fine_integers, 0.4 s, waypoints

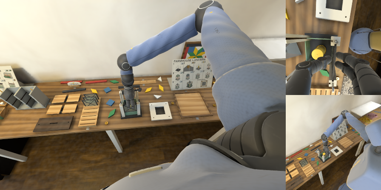R 639 -163 167, -5 2 -100, -96 28 5, 10, tips 0 -17 176, 15 16 178, -15 15 177. Base. Camera 128 -37 906, 58 -26 -77, -40 -91 0
63928,-16280,16707,18690,-24881,-712,966,0,-1659,17570,1517,1570,17773,-1517,1545,17722,0,0,0

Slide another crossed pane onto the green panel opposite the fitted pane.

64055,-16142,22053,18670,-24970,-617,1220,0,-1775,17614,1517,1665,17772,-1517,1725,17795,1,1,3
